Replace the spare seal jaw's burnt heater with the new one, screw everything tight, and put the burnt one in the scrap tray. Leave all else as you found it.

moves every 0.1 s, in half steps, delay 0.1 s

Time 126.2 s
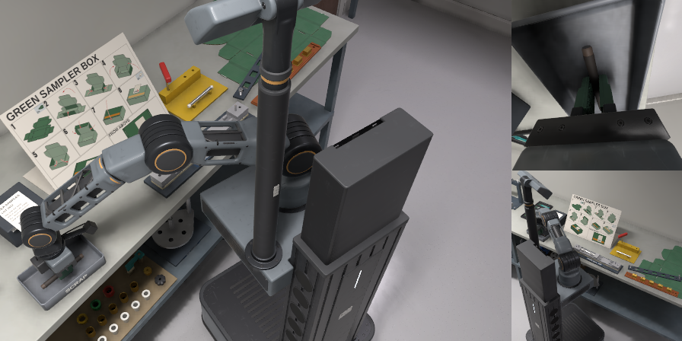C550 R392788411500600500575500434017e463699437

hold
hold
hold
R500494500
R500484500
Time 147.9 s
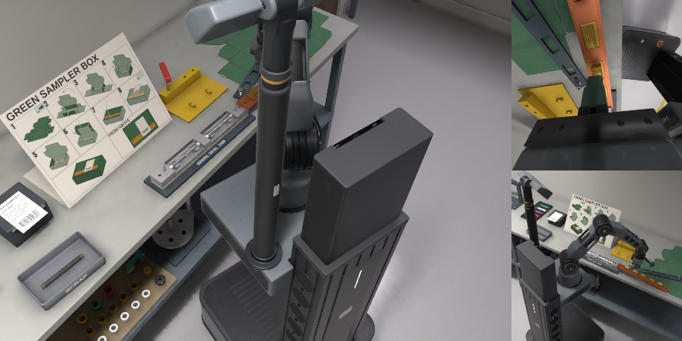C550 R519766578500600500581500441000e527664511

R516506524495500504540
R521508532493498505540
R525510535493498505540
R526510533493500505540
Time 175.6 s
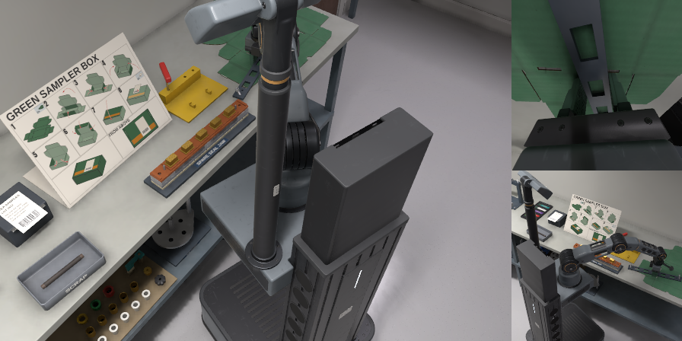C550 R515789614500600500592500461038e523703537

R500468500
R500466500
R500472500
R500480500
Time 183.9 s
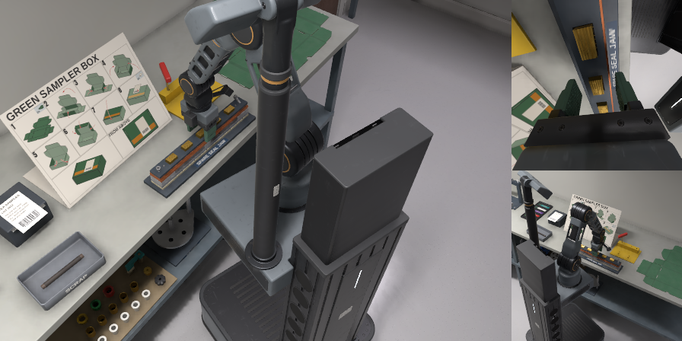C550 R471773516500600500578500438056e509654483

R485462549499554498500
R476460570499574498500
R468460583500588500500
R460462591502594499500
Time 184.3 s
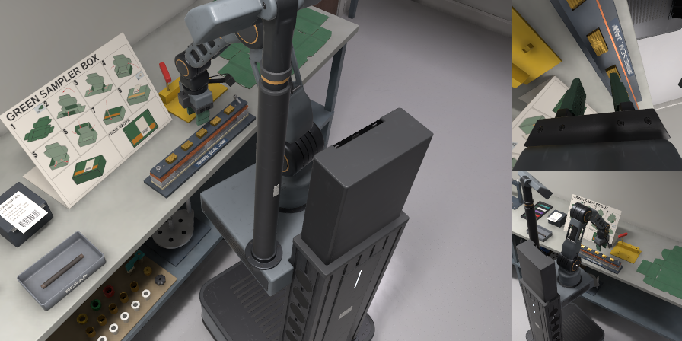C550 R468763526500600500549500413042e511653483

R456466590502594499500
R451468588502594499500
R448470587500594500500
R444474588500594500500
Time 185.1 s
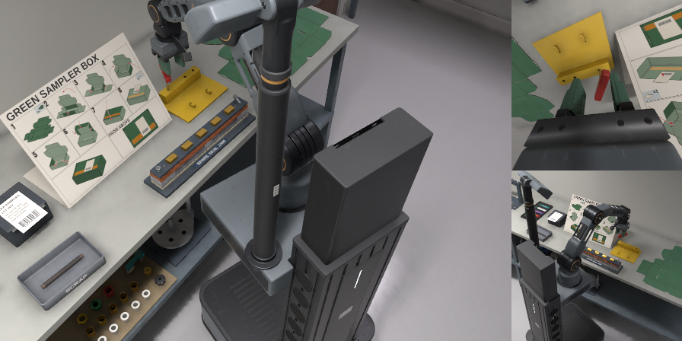C550 R448750561500600500429500430042e498668503

R474506527503534501500
R486508514501522502500
R494508507501512502500
hold
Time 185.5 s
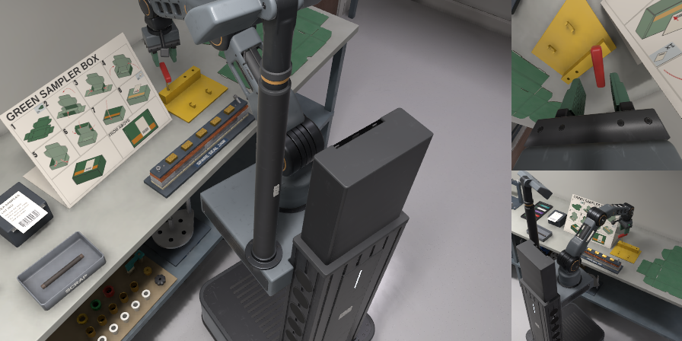C550 R441750569500600500409501459042e493675508

hold
R500500500500500500500
hold
hold
R500510494504500499500
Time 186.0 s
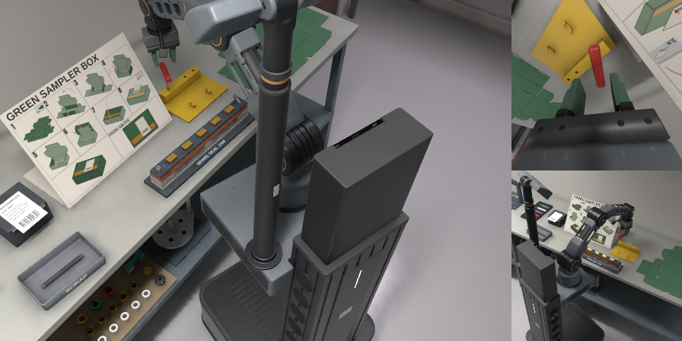C550 R441751570500600500407500462042e493675508

R499522487506500500500
R499538487506502500500
R500550494506502500500
R499552498
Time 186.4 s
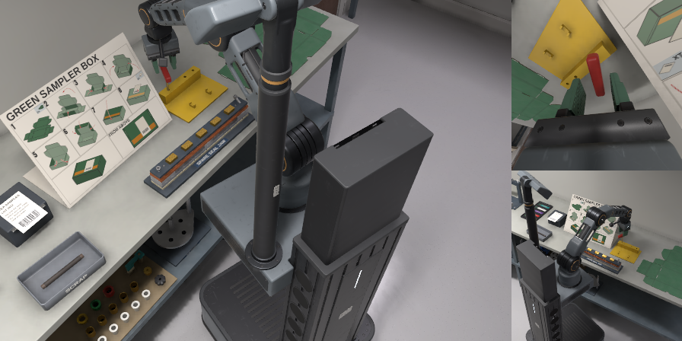C550 R441757567500600504407502463042e493674507

R500544500
R501530502
R501518502
hold
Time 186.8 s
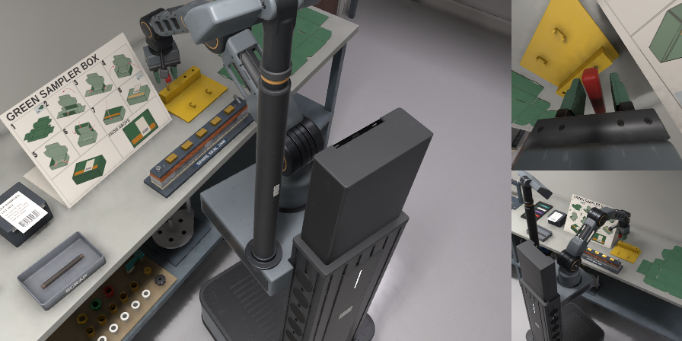C550 R440766568501600505407502463042e491677509

R500502500
R500500500500500500460
R500500500500500500460
R500500500500500500460
hold
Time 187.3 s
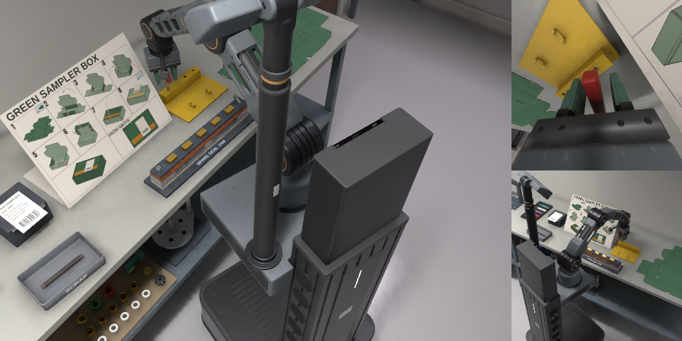C550 R440766568501600505407502463037e491678509

R500500500500500500468
hold
hold
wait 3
R500490500
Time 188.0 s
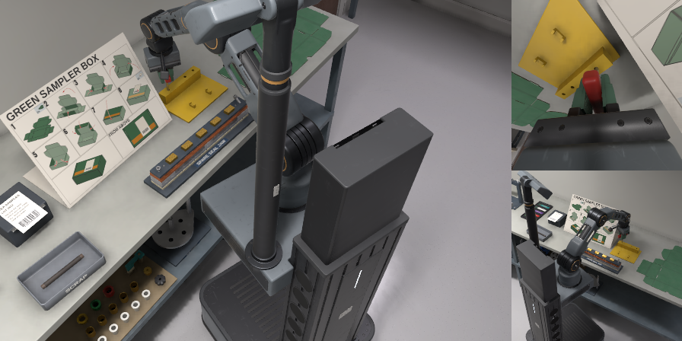C550 R440766568501600505407502463017e491678509

R500480500
R500464500
R502454499
R500448500498500501500
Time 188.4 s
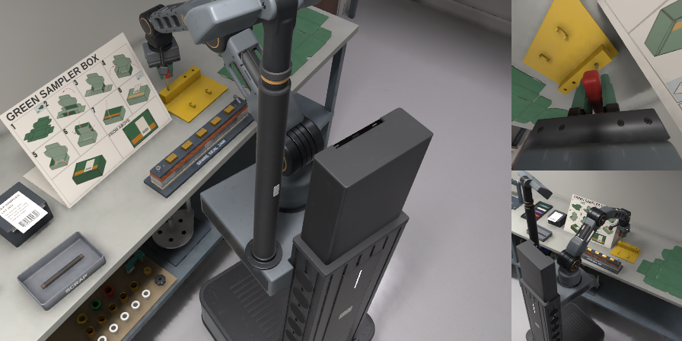C550 R440761568500600506407502463017e492676508

R501448502496500500500
R500458506494500500500
R500468506492500501500
R500480504
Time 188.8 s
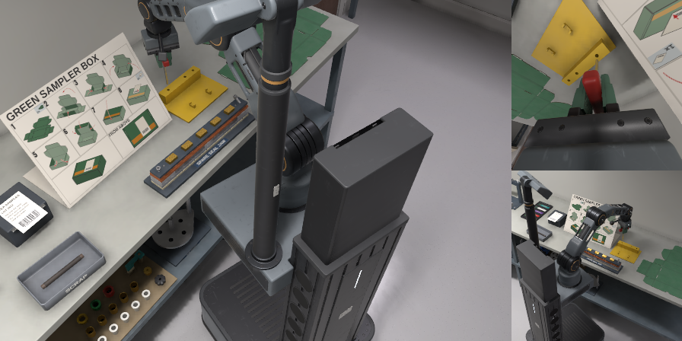C550 R441751568500600502407501463017e493674507

R501488502
hold
R500498500
hold
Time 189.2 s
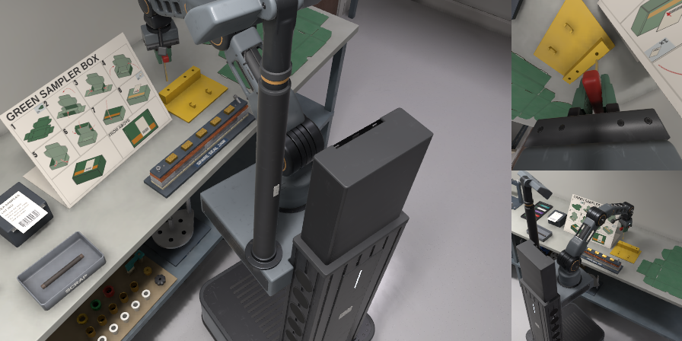C550 R441749569500600501407500463017e494674507

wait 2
R509498496500490500500
R523496493498476501500
R542492488498454501500
R559488481500434500500
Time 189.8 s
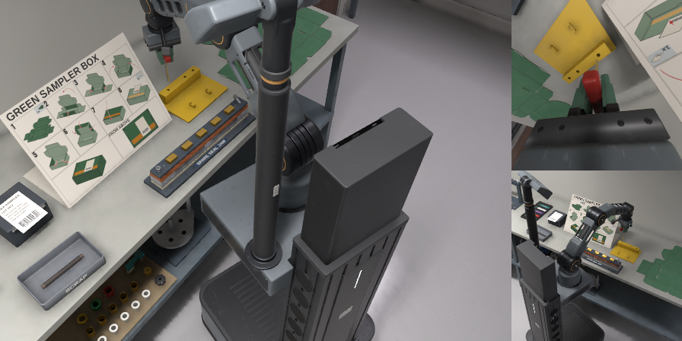C550 R443748568500600500411500455017e495672506

R576482475500416500500
R587480470500404500500
R589480469497400499500
R589478469499398498500
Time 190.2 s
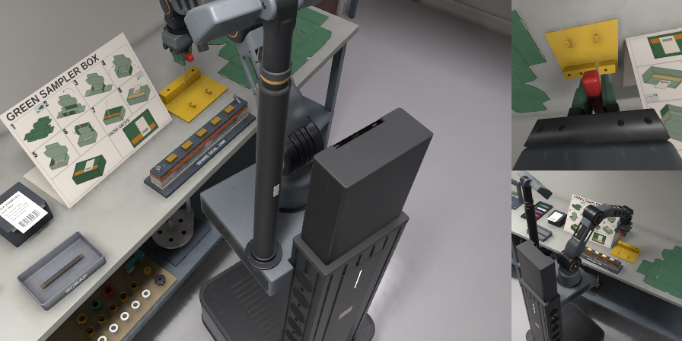C550 R458745563499600501451500413017e505662500

R592478471500396500500
R589478469498398501500
R591480469497396499500
R589484469499400498500
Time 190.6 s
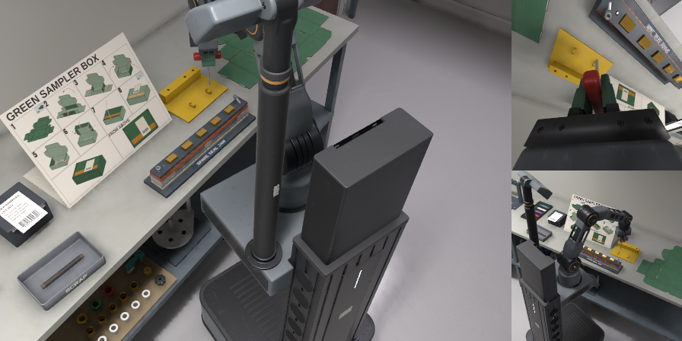C550 R477741557499600500524500403017e516654490

R580492475500410500500
R565500479500424500500
R542510486499444498500
R523518493499466498500
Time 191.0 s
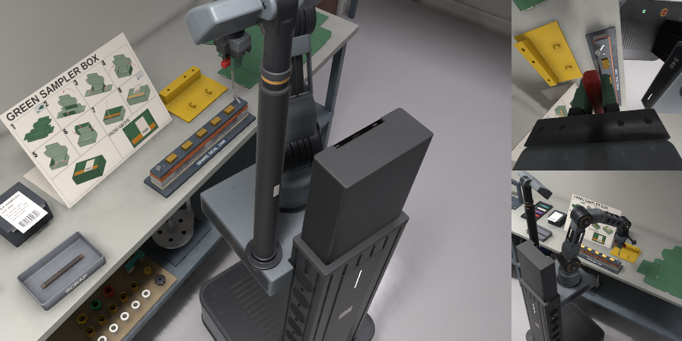C550 R495739551500600500579500439017e524650481

R510518498500484500500
R502514499
hold
R500502500
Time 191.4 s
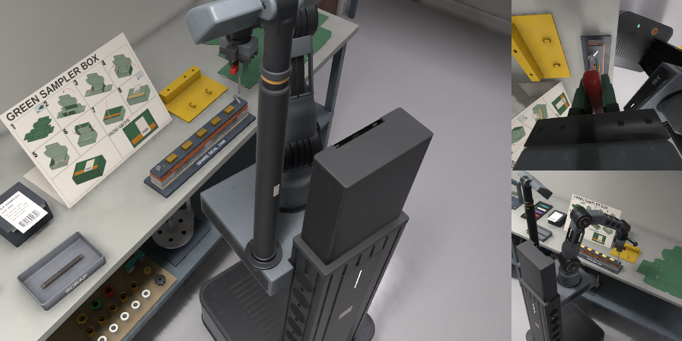C550 R498742550500600500588500452017e525650481

hold
hold
hold
R491498506500512500500
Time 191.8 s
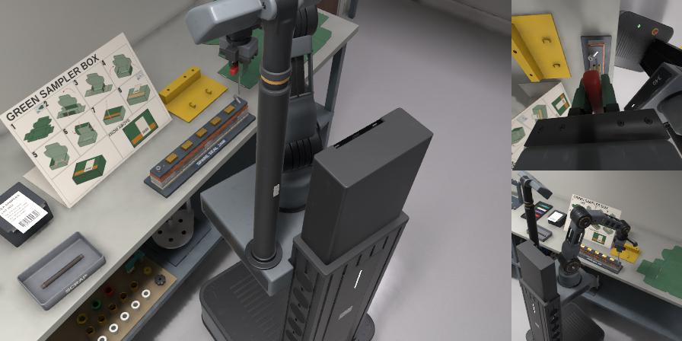C550 R498743550500600500588500452017e525650481

R484498508500526500500
R477498511500538500500
R475500514500544500500
R477510513500538500500
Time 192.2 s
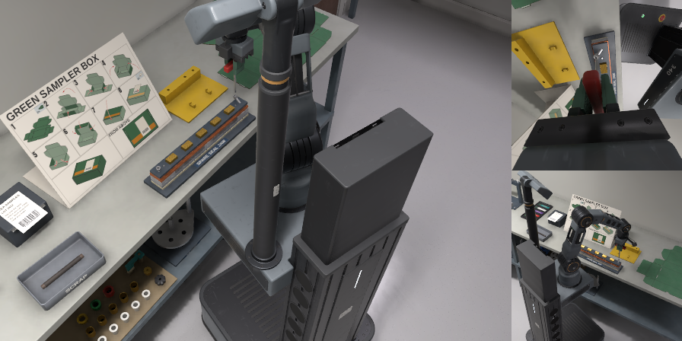C550 R494742552500600500576500435017e523651483

R484520508500528500500
R491520506500516500500
R498518501
R500516500
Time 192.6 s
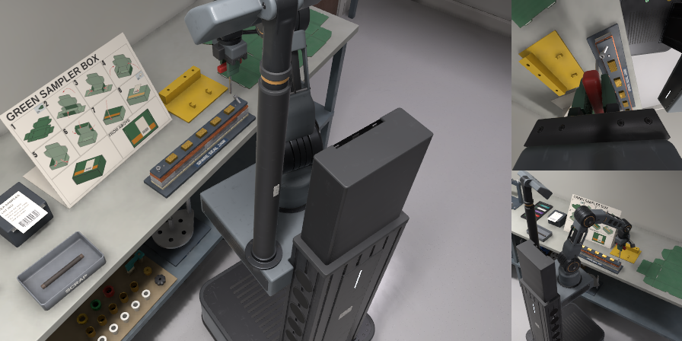C550 R491746553500600500563500422017e521652487

R500512500
R500506500
hold
hold
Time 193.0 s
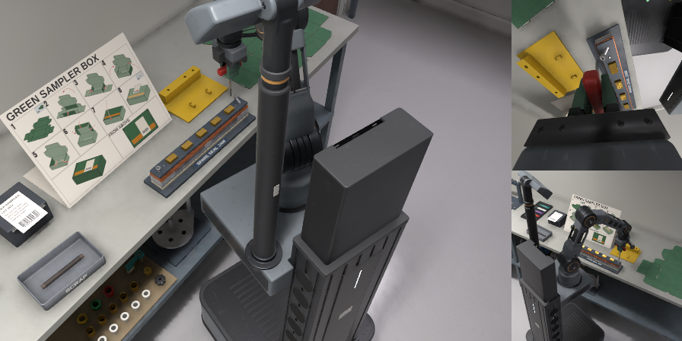C550 R491748553500600500563500422017e520653488

R506500498
R509500496
R509500496
R507500497
R507500497
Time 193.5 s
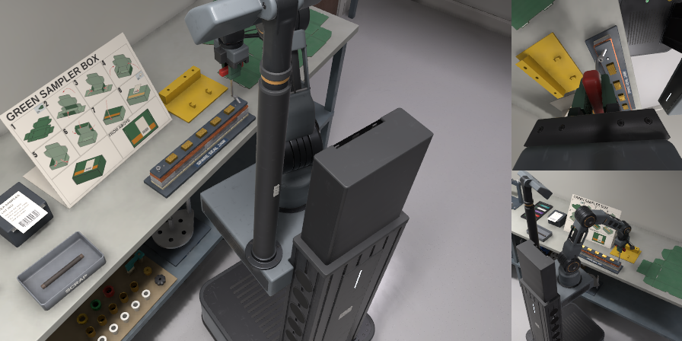C550 R492748553500600500563500422017e521653488

R507498497
R506498498
R504500499
R504500499
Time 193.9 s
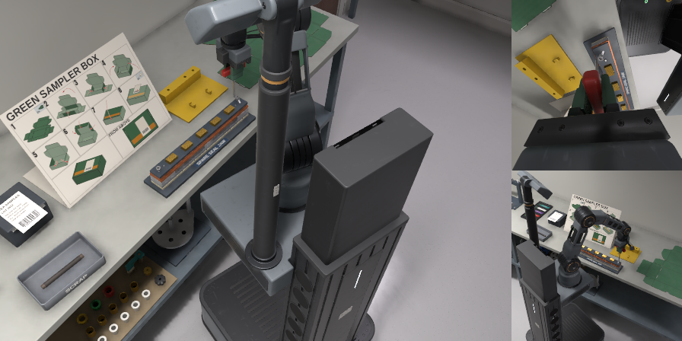C550 R494748552500600500563500422017e522652487

R502500499
hold
hold
R502500499
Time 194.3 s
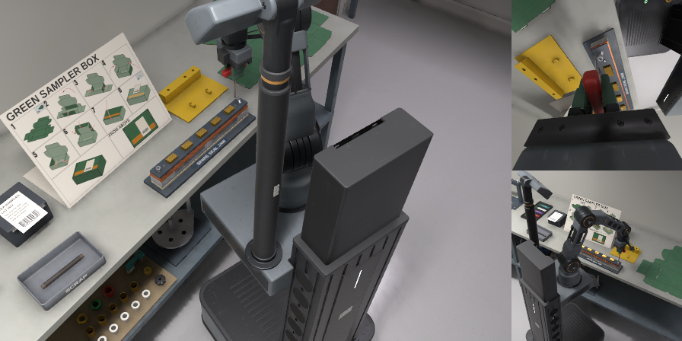C550 R494749552500600500563500422017e522652487

R504500499
R506498498
hold
R504500499
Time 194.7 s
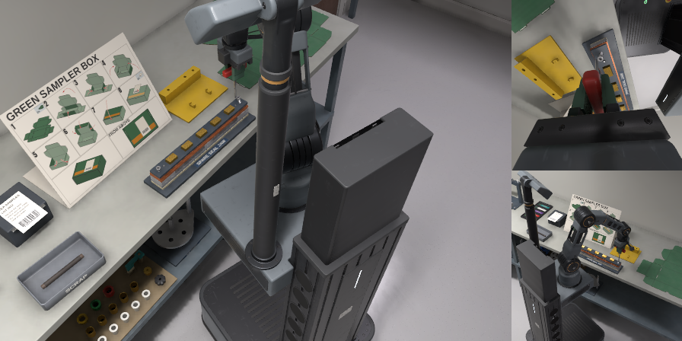C550 R495748552500600500563500422017e522652486

R504500499
hold
hold
hold
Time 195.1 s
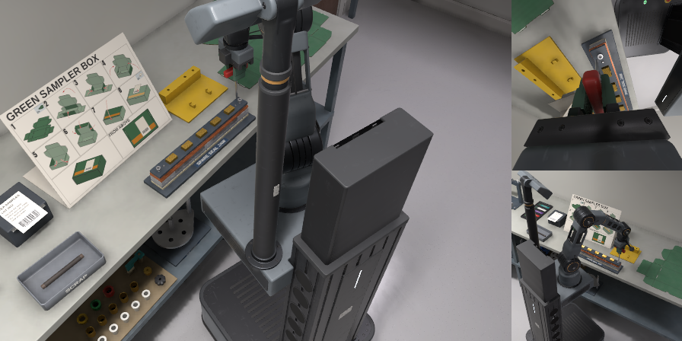C550 R496748551500600500563500422017e522652486

R500492500
R502482499500496500500
R506472498501468502500
R509468494501442502500
R509478494500446500500
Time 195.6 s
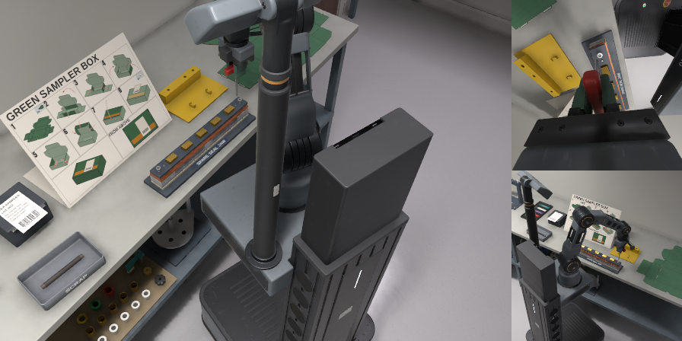C550 R496745551500600500570500429017e523651484

R507494495499464498500
R503506497500482500500
R502508499
hold
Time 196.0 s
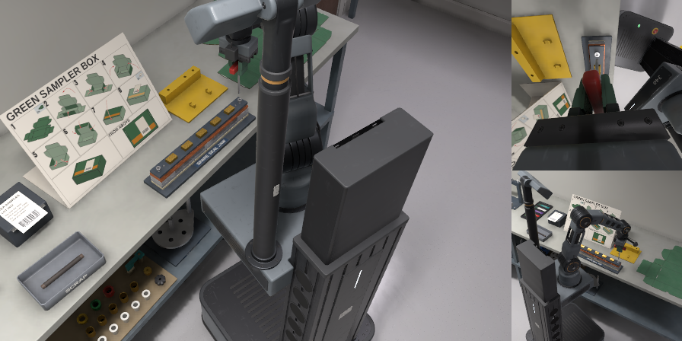C550 R498743550500600500588500452017e525651482

R500502500
hold
hold
hold
R503510501
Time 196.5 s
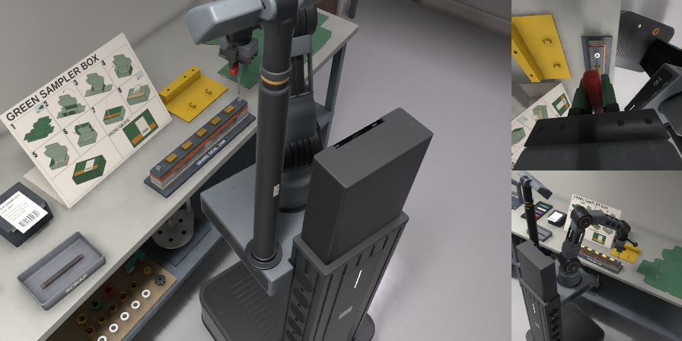C550 R498743550500600500588500452017e524651482

R503522503500502500500
R503524501
R500520500
R500516500
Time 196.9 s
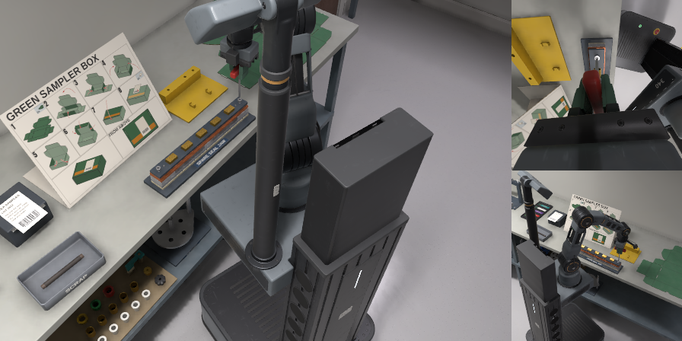C550 R498747551500600500587500451017e524651484

R500514500
R500510500
R500508500
hold
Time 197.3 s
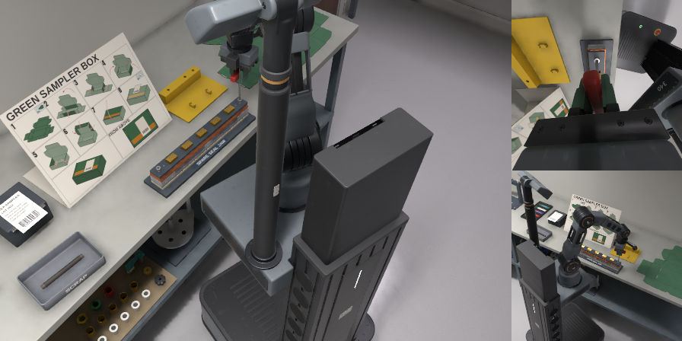C550 R498750551500600501587500451017e523652485

R500504500
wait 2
R500504500499548498500
R500502500499596498500
R500502500500616500500
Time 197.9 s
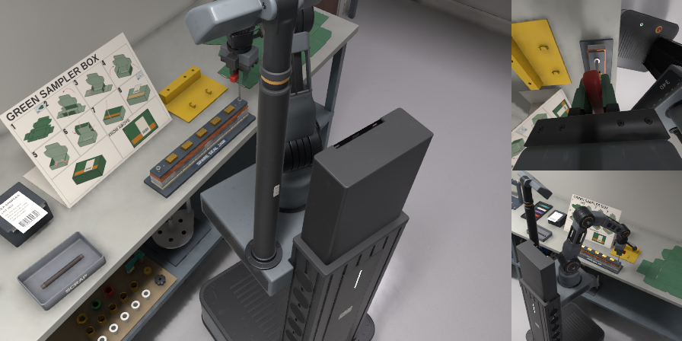C550 R498750551500600500580500440017e523652486

R502502499500618500500
R500502500500616500500
R500502500499618498500
R500502500499616498500
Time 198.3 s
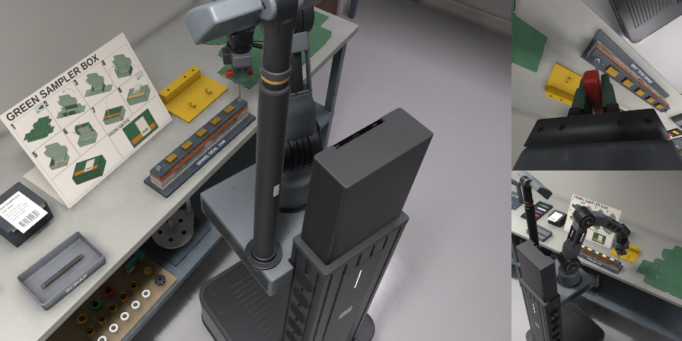C550 R498750551500600500508500400017e523652485

R500502500500616500500
R499502498500614500500
R499502498500616500500
R499502498500616500500
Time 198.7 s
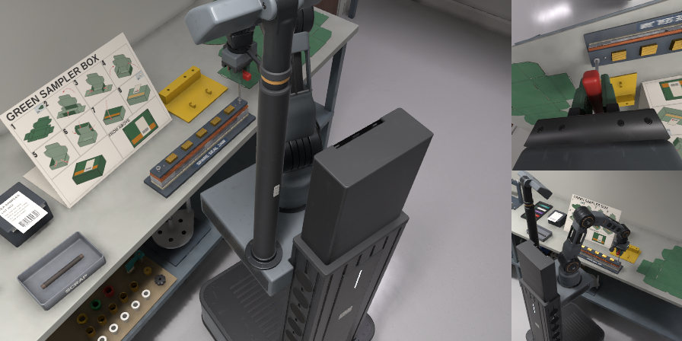C550 R498750550500600500437500422017e523652485

R500502500500614500500
R500502500500616500500
R500502500500616500500
R498502501500616500500
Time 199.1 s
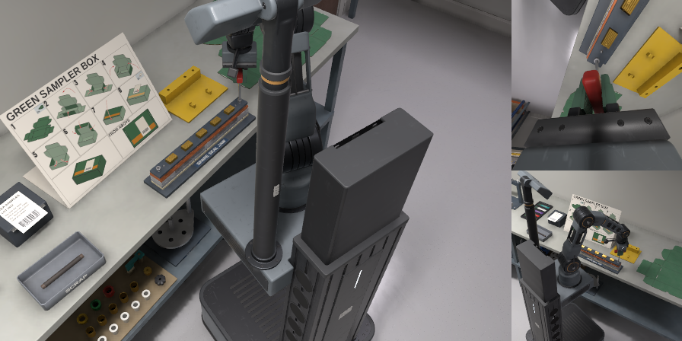C550 R498750550500600500400500498017e523652485

R498502501500616500500
R498502501500616500500
R500502500500616500500
R500502500500614500500
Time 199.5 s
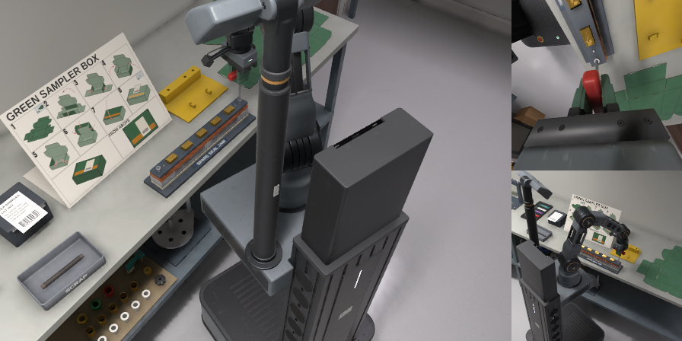C550 R498750550500600500442500581017e523652486

R498502501500614500500
R498502501500616500500
R498502501500608500500
R500502500500568500500
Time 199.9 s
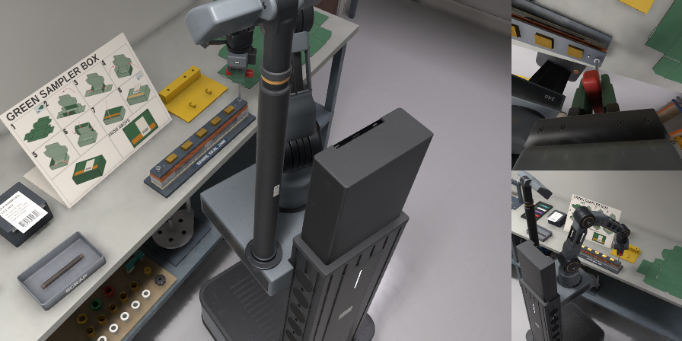C550 R498750551500600500524500597017e523652486

hold
R500502500500504500500
hold
hold
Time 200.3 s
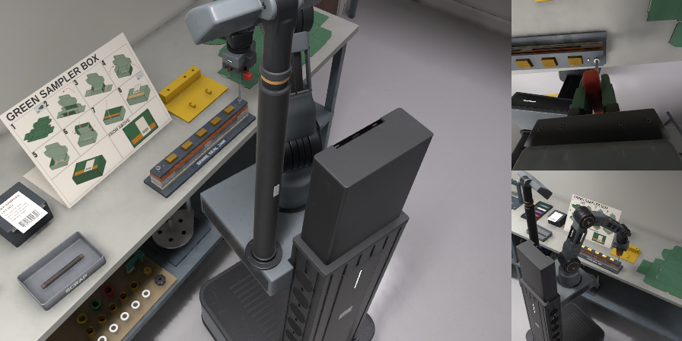C550 R498750551500600500552500585017e523652486

R500496500500494500500
R500492500500490500500
R500488500500488500500
R500490500500486500500
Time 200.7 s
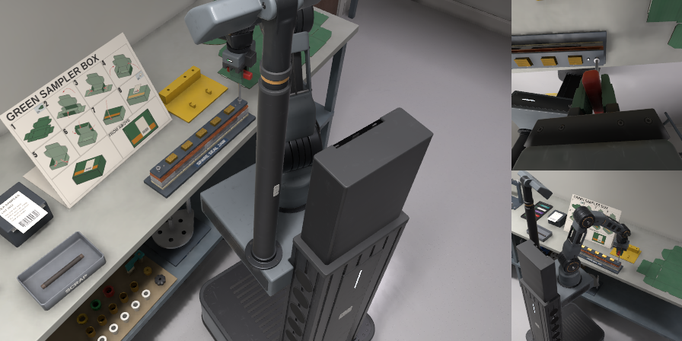C550 R498750550500600500549500587017e523652485

R498494501500480500500
R500498500498468501500
R500500500498438501500
R502500499501406502500
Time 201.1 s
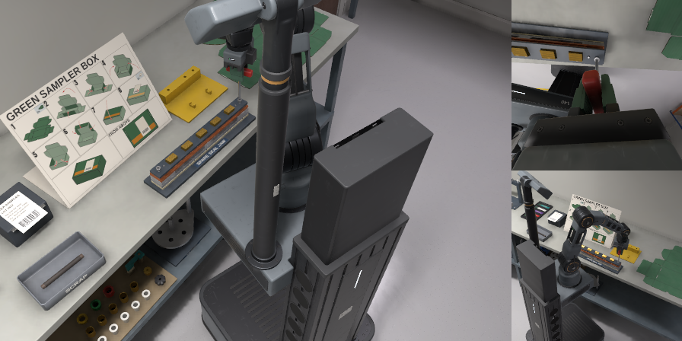C550 R498748550500600500534500594017e523652485

R500500500501390502500
R502500499500386500500
R500500500500386500500
R500500500498386501500
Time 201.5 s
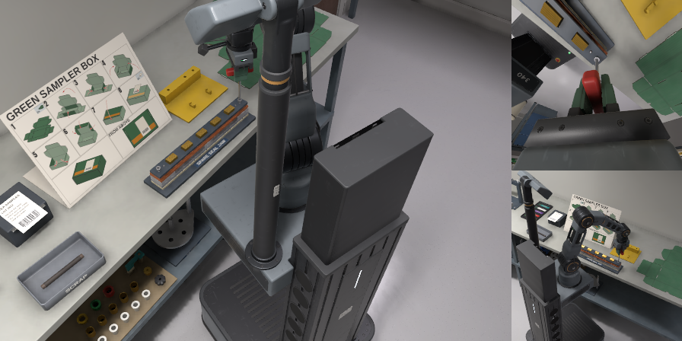C550 R498749550500600500460500592017e523651485

R500500500498386501500
R501500502499386503500
R500500500501384502500
R502500499500384500500
